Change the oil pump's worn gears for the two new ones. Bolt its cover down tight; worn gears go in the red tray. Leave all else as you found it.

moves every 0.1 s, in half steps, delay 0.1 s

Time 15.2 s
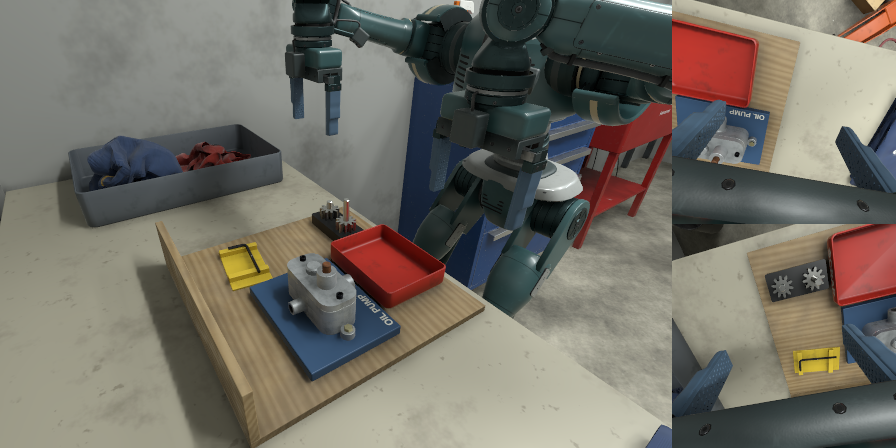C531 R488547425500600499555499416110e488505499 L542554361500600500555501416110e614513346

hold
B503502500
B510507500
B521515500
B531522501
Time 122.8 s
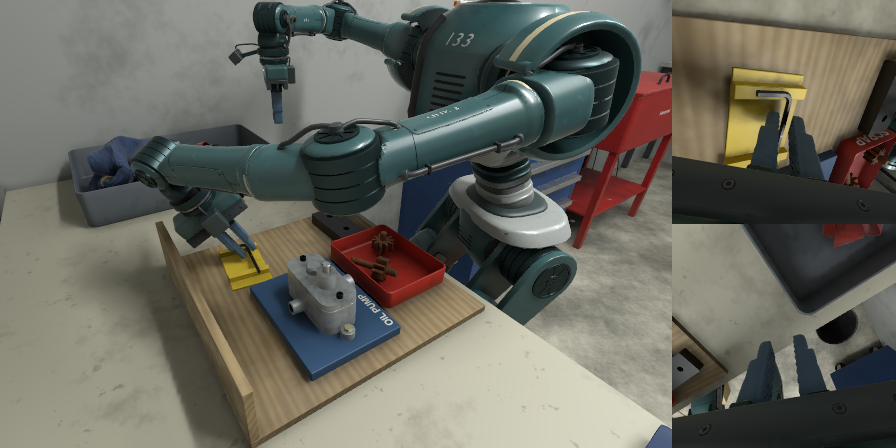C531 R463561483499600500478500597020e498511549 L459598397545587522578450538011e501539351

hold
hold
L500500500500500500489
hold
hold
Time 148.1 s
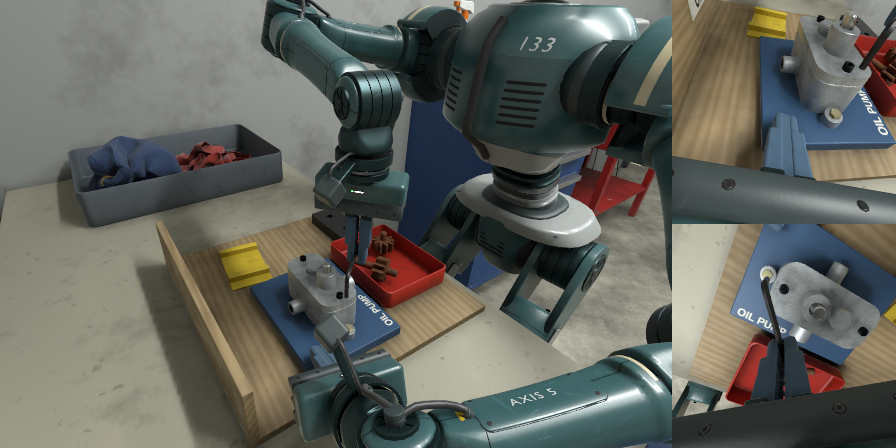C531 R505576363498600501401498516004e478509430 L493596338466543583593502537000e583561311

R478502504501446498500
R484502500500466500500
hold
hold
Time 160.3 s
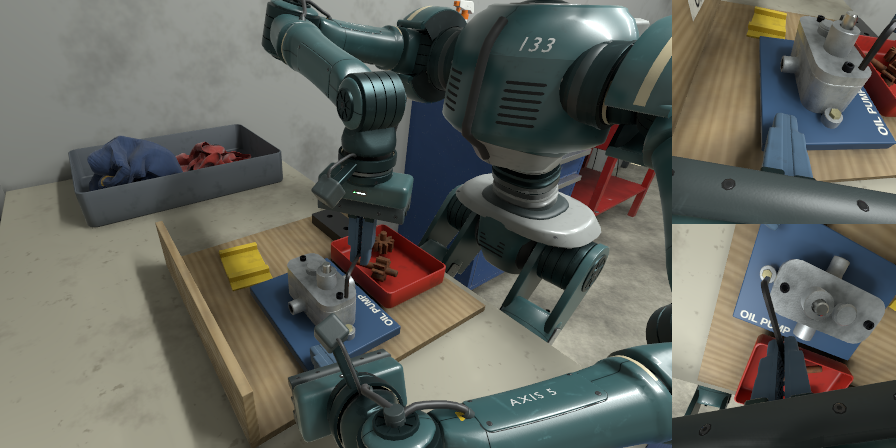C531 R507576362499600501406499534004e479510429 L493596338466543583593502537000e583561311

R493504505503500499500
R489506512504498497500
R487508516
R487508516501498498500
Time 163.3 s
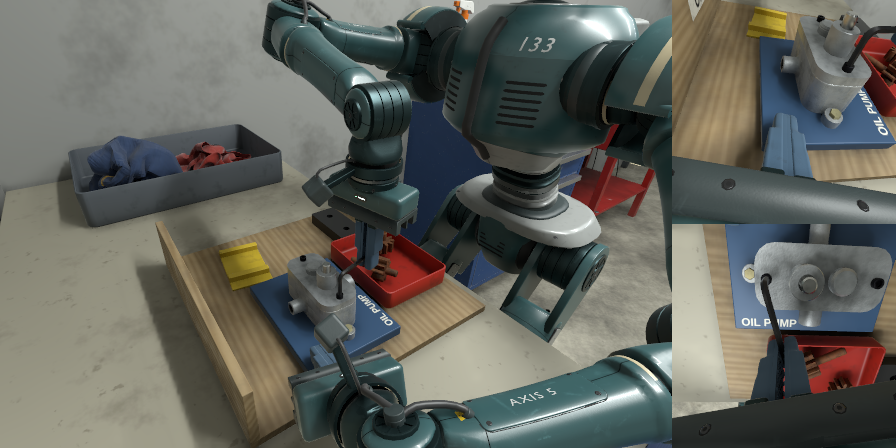C531 R510579363500600503426498567004e479510428 L493596338466543583593502537000e583561311

R497502496500502500500
hold
hold
R501502494500508500500
R505504491500516500500
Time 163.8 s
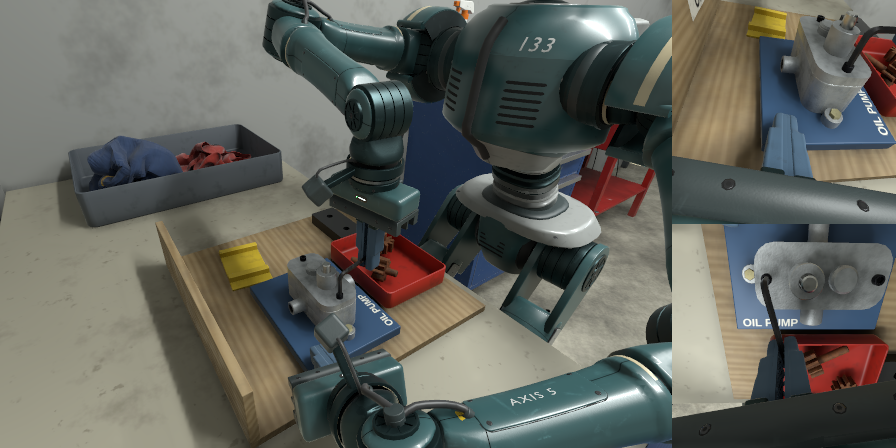C531 R510579363500600503427499568004e479510428 L493596338466543583593502537000e583561311

R507504490500518500500
R506504489501518498500
R506504489501518498500
R505504491500518500500
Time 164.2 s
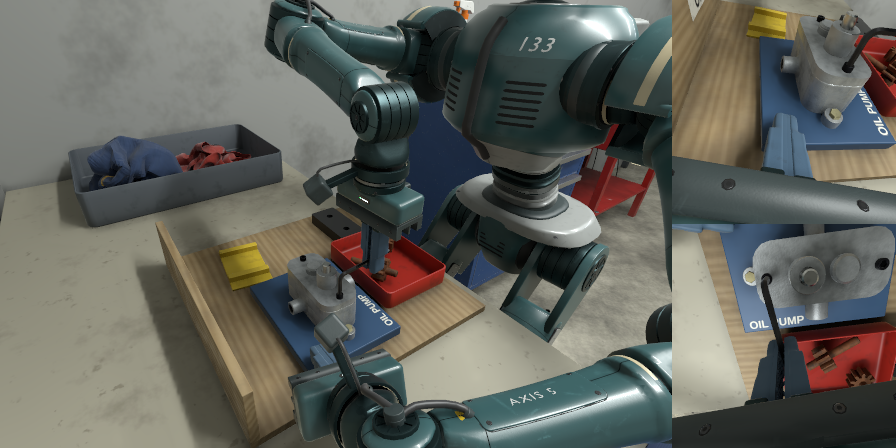C531 R512579361501600503437498578004e480510426 L493596338466543583593502537000e583561311

R505504491500518500500e506494494
R504504488501518498500e507496492
R504502488501520498500e507498492
R503504490501518498500e506498494
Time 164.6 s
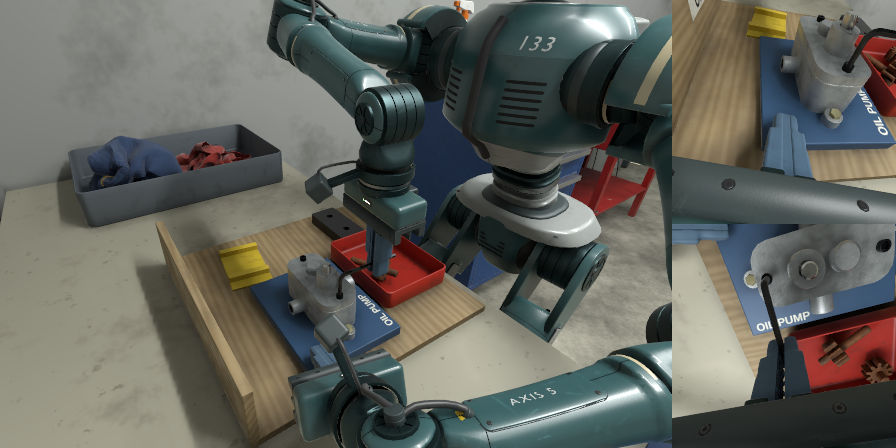C531 R513579359501600502449498586004e482509424 L493596338466543583593502537000e583561311

R501504494
hold
hold
R499504493501508498500
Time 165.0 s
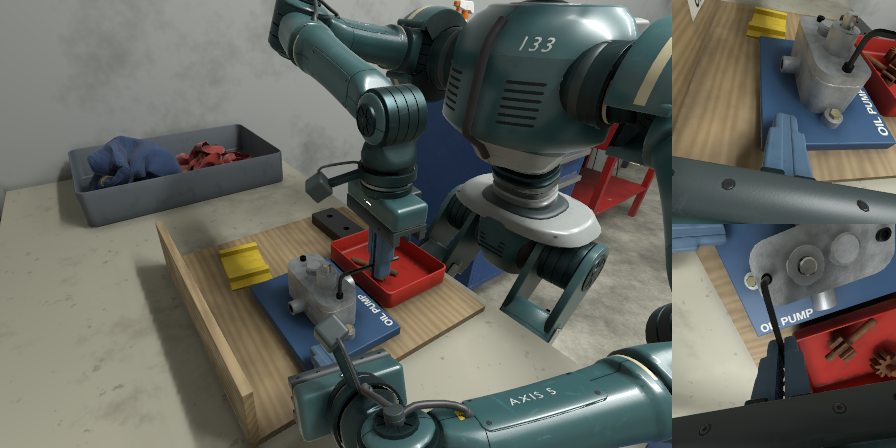C531 R514579358501600502454498589004e483508423 L493596338466543583593502537000e583561311

R501504489501516498500
R502504488500520500500
R502504488500520500500
R500504487501518498500
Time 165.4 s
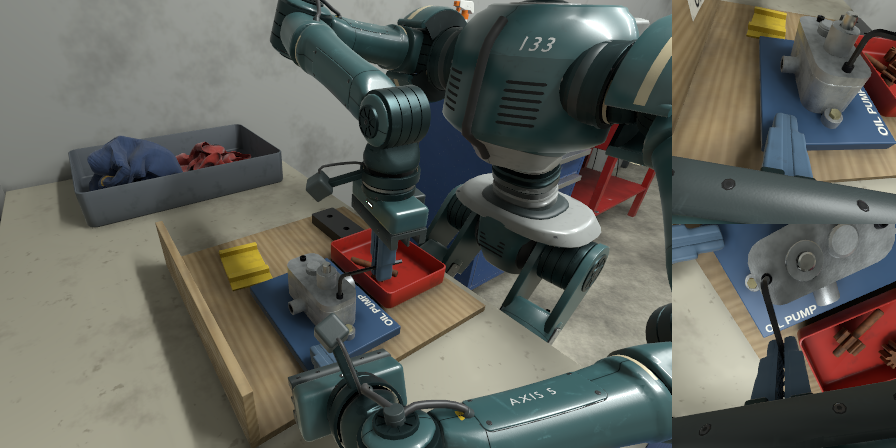C531 R514579357501600502464498593004e484508422 L493596338466543583593502537000e583561311

R500504487499518497500
R500504487498520499500
R500504487500520500500
R499504488500518500500
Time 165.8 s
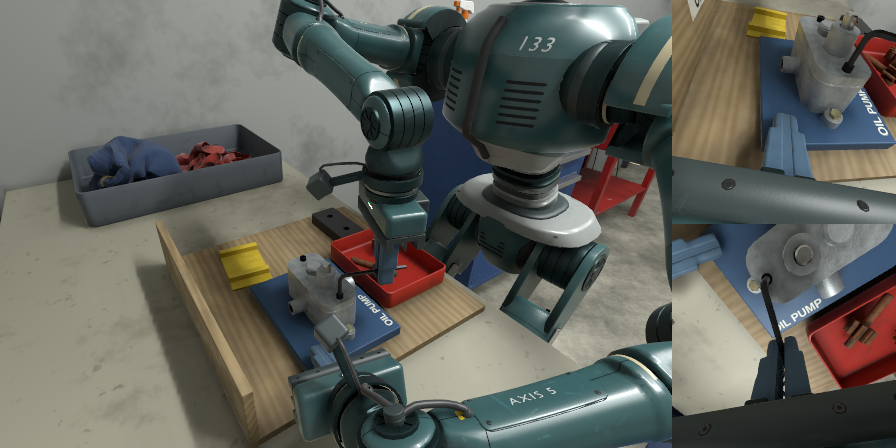C531 R515579355501600502478499597004e485508421 L493596338466543583593502537000e583561311

R499504488500518500500
R499504490
R498504495501504498500
hold
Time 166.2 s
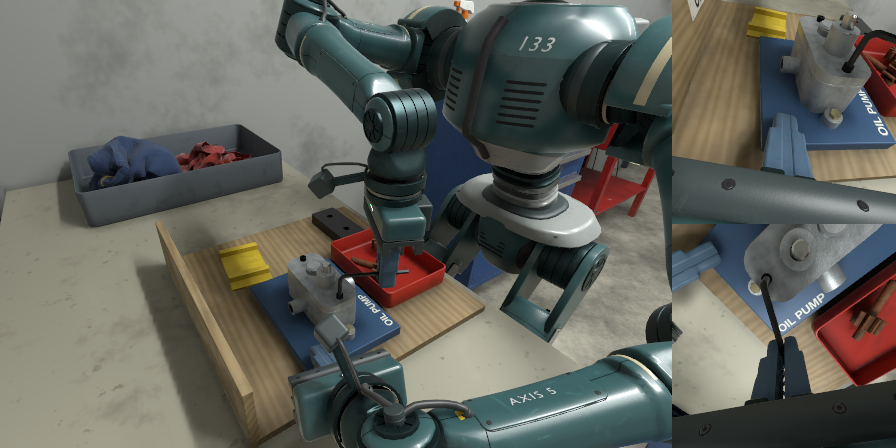C531 R515579353501600502487498599004e486508419 L493596338466543583593502537000e583561311

R497504496
hold
R497504501501492498500
R495506504501484498500
R497506501499494497500
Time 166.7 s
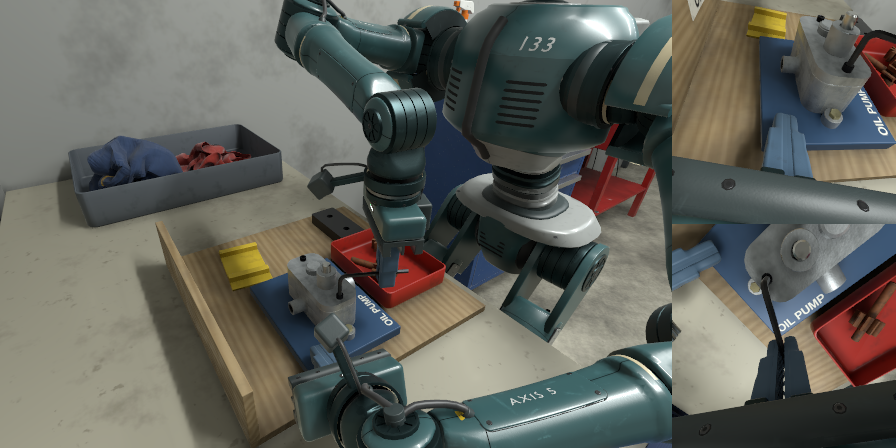C531 R515579354502600502482498598004e486509420 L493596338466543583593502537000e583561311

R498504492500512500500
R499504486500522500500
R499504486500522500500
R499504486500524500500
